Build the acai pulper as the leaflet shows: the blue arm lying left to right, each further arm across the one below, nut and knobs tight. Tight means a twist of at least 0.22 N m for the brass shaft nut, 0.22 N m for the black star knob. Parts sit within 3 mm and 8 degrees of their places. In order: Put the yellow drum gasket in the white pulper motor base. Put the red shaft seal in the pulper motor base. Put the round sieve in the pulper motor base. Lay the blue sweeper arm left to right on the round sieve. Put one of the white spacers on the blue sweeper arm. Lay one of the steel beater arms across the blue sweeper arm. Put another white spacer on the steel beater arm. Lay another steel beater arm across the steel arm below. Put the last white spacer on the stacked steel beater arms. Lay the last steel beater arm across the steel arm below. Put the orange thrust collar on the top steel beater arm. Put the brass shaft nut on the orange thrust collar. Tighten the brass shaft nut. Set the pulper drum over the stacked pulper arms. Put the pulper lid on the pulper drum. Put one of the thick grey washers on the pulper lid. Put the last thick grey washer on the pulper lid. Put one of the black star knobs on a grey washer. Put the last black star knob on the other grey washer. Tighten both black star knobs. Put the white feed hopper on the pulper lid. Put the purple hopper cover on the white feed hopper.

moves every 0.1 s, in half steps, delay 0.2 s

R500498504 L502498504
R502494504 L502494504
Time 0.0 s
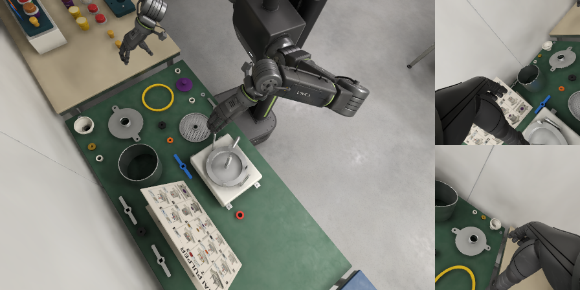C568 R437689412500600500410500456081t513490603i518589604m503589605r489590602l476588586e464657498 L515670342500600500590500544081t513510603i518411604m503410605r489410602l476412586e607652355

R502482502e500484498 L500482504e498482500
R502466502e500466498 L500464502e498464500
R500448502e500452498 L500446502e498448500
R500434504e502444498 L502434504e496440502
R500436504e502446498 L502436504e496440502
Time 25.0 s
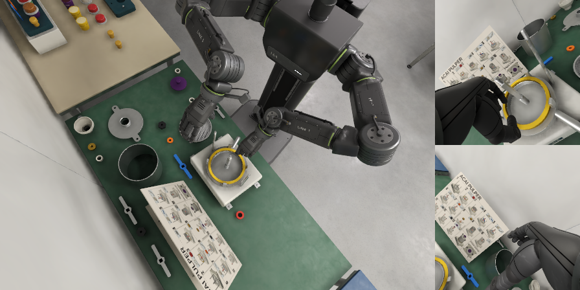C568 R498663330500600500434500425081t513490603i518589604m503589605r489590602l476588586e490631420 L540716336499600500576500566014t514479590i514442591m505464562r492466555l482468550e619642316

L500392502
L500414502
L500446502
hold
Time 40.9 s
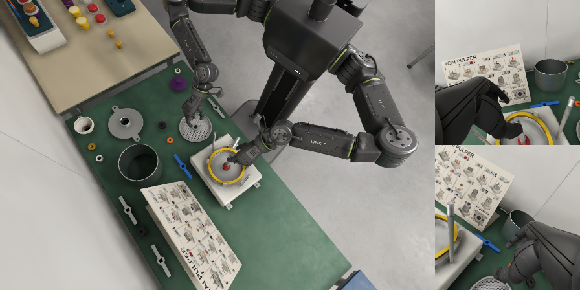C568 R492725366519595477424499435024t513514605i512564605m505537562r492534556l482533550e472660457 L529700325464589527561501579026t513487605i513434605m505463562r492466555l482467550e632644315

R492622567487508489500 L617442461
R493614559489506491500e512564545 L627460458
R494602547491506493500e510550527 L629470458
R499574530493504495500 L625476461
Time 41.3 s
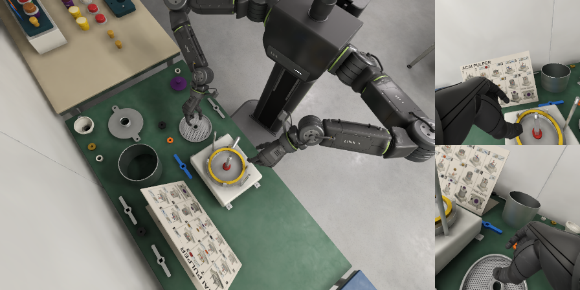C568 R490746377524592469421500438024t513514605i512564605m505537562r492534556l482533550e473673468 L548689319463589527561501579026t513487605i513434605m505463562r492466555l482467550e654645319

R499542516 L611478464
L586484472
L549490486
hold
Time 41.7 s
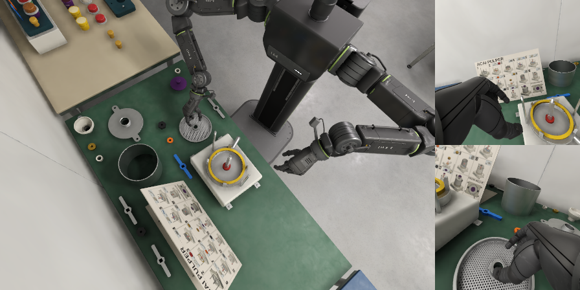C568 R490755380526591466420500439024t513514605i512564605m505537562r492534556l482533550e474677470 L565685313463589527561501579026t513487605i513434605m505463562r492466555l482467550e669651326

hold
hold
L502498502
hold
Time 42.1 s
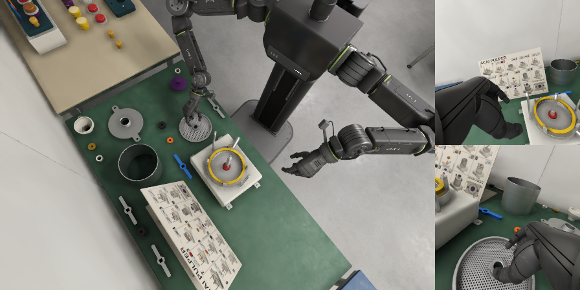C568 R490755380526591466420500440024t513514605i512564605m505537562r492534556l482533550e474678470 L569684312464589528561500579026t513487605i513434605m505463562r492466555l482467550e674655329

hold
L502498502
R500498502 L504498502
hold
L502498502
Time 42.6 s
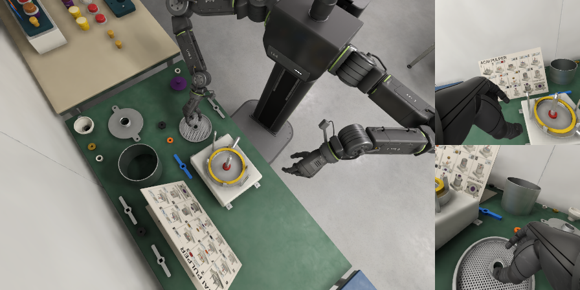C568 R490755380526591466420500440024t513514605i512564605m505537562r492534556l482533550e474678470 L569684312464589528561500579026t513487605i513434605m505463562r492466555l482467550e674655329

R502498502
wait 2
R502510502
R502520502
R502532500
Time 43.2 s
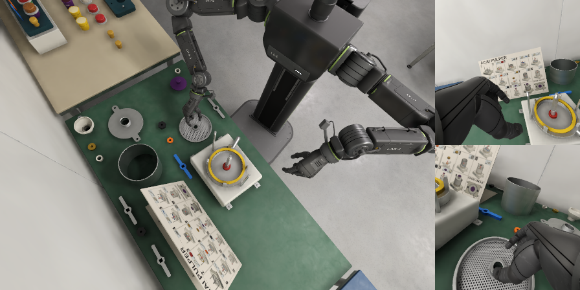C568 R490755380525591466420500440024t513514605i512564605m505537562r492534556l482533550e474678470 L569684312464589528561500579026t513487605i513434605m505463562r492466555l482467550e674655329

R502538500
R502538500
R502536502
R500530502
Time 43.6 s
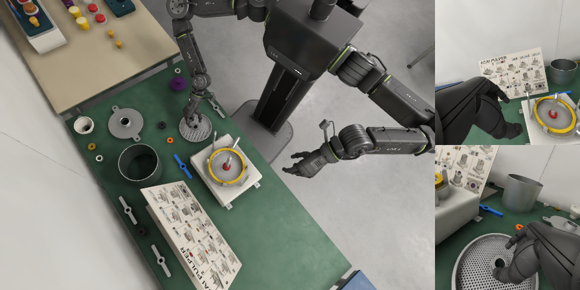C568 R490760380526591466420500440024t513514605i512564605m505537562r492534556l482533550e475680468 L569684312464589528561500579026t513487605i513434605m505463562r492466555l482467550e674655329

R500522502
R500514502
hold
hold
